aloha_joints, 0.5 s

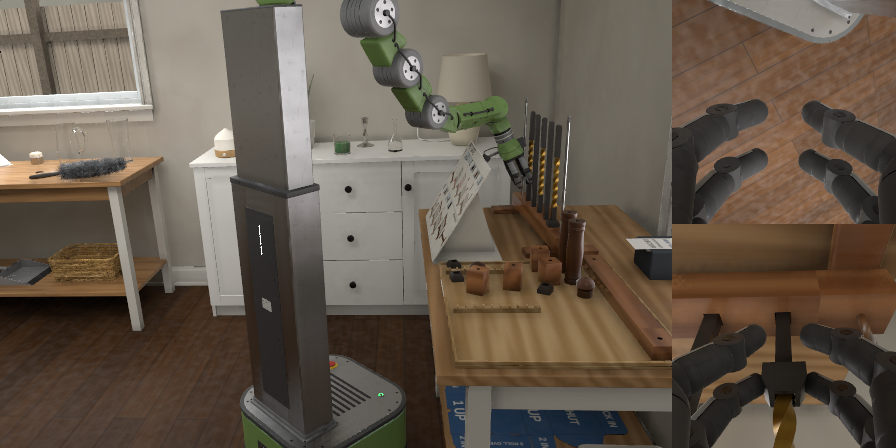R joints 1 34 -5 61 139 86 108, 670 -277 888, 30 -27 -92, 67 74 0, 21, tips 18 -18 147, 18 18 146, -18 20 147, -18 -20 147. L joints 49 -19 10 51 144 67 144, 75 288 606, -36 -2 -93, -88 -33 34, 20, tips 18 18 146, 18 -18 146, -18 -18 146, -18 18 146. Torso joints 839. Base. Camera -1009 -1355 1402, 60 74 -31, 76 -65 -5
[0.850, -0.336, 0.166, 0.891, 2.513, 1.176, 2.511, 0.16, 0.018, 0.018, 0.146, 0.018, -0.018, 0.146, -0.018, -0.018, 0.146, -0.018, 0.018, 0.146, 0.023, 0.601, -0.095, 1.062, 2.429, 1.494, 1.892, 0.16, 0.018, -0.018, 0.147, 0.018, 0.018, 0.146, -0.018, 0.020, 0.147, -0.018, -0.020, 0.147, 0.839, 0.000, 0.000, 0.000]

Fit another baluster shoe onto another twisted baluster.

[0.850, -0.336, 0.166, 0.891, 2.512, 1.176, 2.511, 0.16, 0.018, 0.018, 0.146, 0.018, -0.018, 0.146, -0.018, -0.019, 0.147, -0.018, 0.019, 0.147, 0.024, 0.704, -0.187, 0.812, 2.506, 1.202, 2.070, 0.17, 0.018, -0.019, 0.147, 0.018, 0.018, 0.147, -0.018, -0.011, 0.133, -0.018, 0.010, 0.133, 0.839, 0.000, 0.000, 0.000]
